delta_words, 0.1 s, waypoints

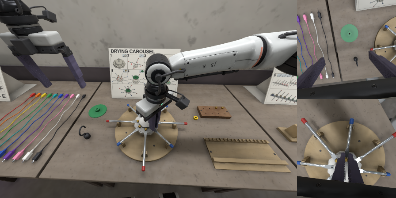R 22 373 230, 0 100 0, -74 0 -68, 9. L -321 217 316, 0 100 0, 100 0 -4, 128. Base. Camera 1225, 0 68 73, 100 0 0

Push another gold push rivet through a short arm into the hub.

R down 7 near 1 tipaway 0 close 9 L right 0 B500500499
